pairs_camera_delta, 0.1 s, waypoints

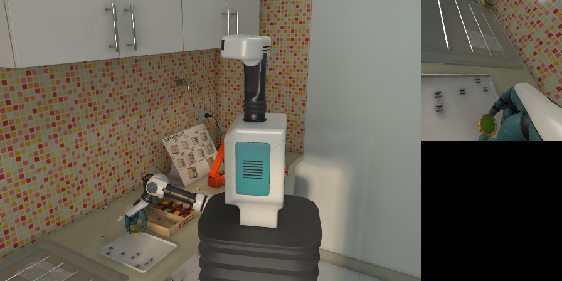R -309 372 1517, 1 96 29, -98 8 -20, 19, tips 15 22 124, 15 70 126, 6 43 68, -9 41 61, -21 40 55. Base. Camera 860, -2 -96 -29

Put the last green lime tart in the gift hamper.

position x=+45 y=-45 z=+54 rotation rx=-0.1 ry=-0.2 rz=-0.2 grip=-14 thumb thumb_x=+0 thumb_y=+5 thumb_z=-1 index index_x=+1 index_y=-5 index_z=-2 middle middle_x=+0 middle_y=+0 middle_z=+2 ring ring_x=+0 ring_y=-1 ring_z=+0 little little_x=+0 little_y=+0 little_z=+0 | base forward=+0 left=+0 turn_left=+0.0
